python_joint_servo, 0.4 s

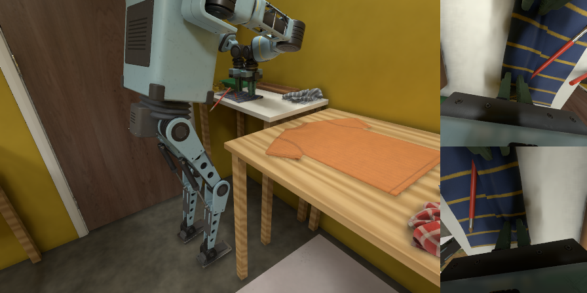R joints 85 9 -96 85 69 -79 -4, 428 15 823, 1 0 -100, 99 -12 1, 13. L joints 106 25 -124 97 86 -56 -24, 445 134 823, -1 0 -100, -99 12 1, 13. Torso joints 481. Base. Camera -471 -869 1127, 54 72 -44, 78 -62 -6
right.servo_j([1.479, 0.155, -1.680, 1.482, 1.209, -1.384, -0.069])
right.gripper.move(0.013)
left.servo_j([1.846, 0.432, -2.166, 1.686, 1.498, -0.981, -0.420])
left.gripper.move(0.013)
torso.move(0.481)
base.move(0.000, 0.000, 0.000)

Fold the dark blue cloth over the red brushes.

right.servo_j([1.478, 0.154, -1.680, 1.480, 1.209, -1.383, -0.070])
left.servo_j([1.842, 0.430, -2.166, 1.682, 1.497, -0.980, -0.421])
base.move(0.000, 0.000, 0.001)
